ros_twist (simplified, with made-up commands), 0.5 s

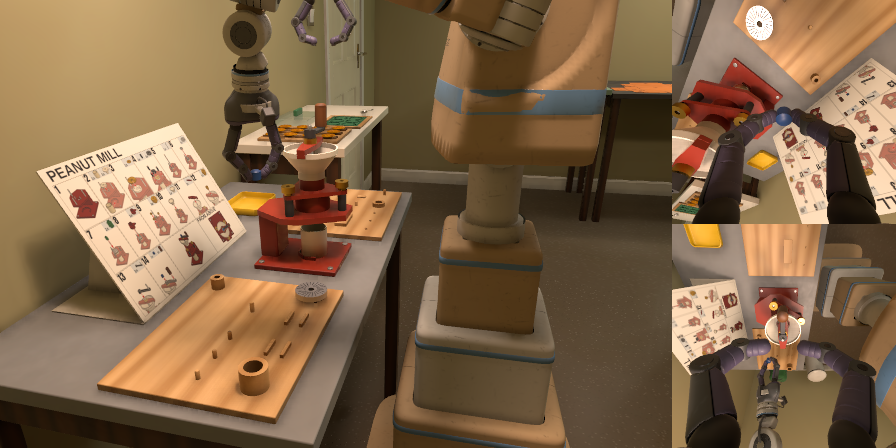R 357 -94 431, 0 14 -99, -100 4 0, 27, tips 0 -22 130, 0 22 131. L 418 160 234, 8 -13 -99, 73 68 -3, 12, tips 0 15 145, 0 -14 146. Base. Camera 65 969 478, 23 -90 -37, -97 -24 -2

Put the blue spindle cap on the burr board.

right_twist: {linear: {x: 0.004, y: 0.099, z: -0.123}, angular: {x: -0.12, y: 0.00, z: 0.06}}
right_gripper: {position: 0.028}
right_thumb: {thumb_x: 0.000, thumb_y: 0.000, thumb_z: 0.000}
right_index: {index_x: 0.000, index_y: 0.000, index_z: 0.000}
left_twist: {linear: {x: 0.025, y: 0.068, z: -0.095}, angular: {x: -0.01, y: 0.00, z: 0.16}}
left_gripper: {position: 0.000}
left_thumb: {thumb_x: 0.000, thumb_y: 0.000, thumb_z: 0.000}
left_index: {index_x: 0.000, index_y: 0.000, index_z: 0.000}
cmd_vel: {linear: {x: 0.000, y: 0.000}, angular: {z: 0.000}}
